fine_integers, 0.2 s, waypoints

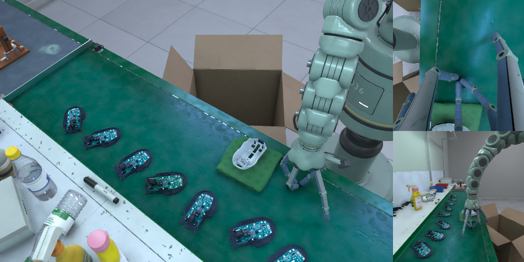R 471 121 769, 0 0 -100, 92 -40 0, 7, tips 0 -9 190, 117 -38 182, 6 8 191, -6 8 190, -117 -38 181. Camera 911 446 1657, -25 -58 -78, -87 49 -8
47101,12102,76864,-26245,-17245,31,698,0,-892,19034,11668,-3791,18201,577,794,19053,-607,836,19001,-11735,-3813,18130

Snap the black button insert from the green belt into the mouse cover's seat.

47101,12123,76984,-26108,-17463,11,219,0,-632,18949,11735,-3813,18077,502,629,19031,-507,636,19001,-11816,-3802,18087
